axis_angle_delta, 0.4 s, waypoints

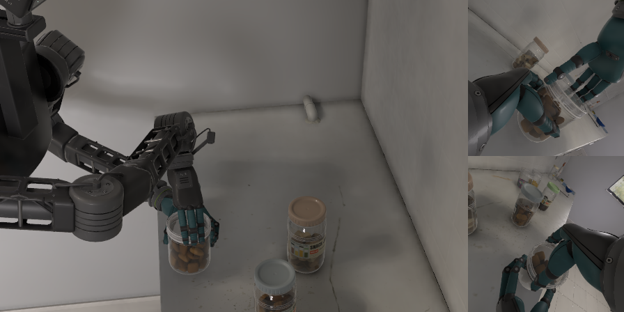R 412 127 155, 1 -1 -100, 53 -85 1, 94, tips 16 -7 125, 22 102 126, 4 103 125, -13 101 121. L 397 132 104, 42 -90 -14, -91 -42 1, 89, tips 12 10 123, 20 -94 125, 3 -94 125, -14 -93 122. Base. Camera 981 -1034 1349, -29 73 -61, 94 35 -3

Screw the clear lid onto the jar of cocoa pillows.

right position: -0.1 0.2 -0.2; rotation: 0.09 0.03 -1.00 5.0; gripper: 7.9; thumb: 0.9 3.4 0.3; index: -0.4 -1.7 0.3; middle: -0.1 -1.4 0.1; ring: 0.0 -0.8 0.1
left position: 0.1 0.0 0.1; rotation: -0.08 0.06 0.99 1.9; gripper: 7.4; thumb: 1.1 -4.4 0.1; index: 0.0 2.4 0.0; middle: 0.0 1.1 -0.1; ring: 0.1 0.4 0.0
base: 0.0 0.0 0.0
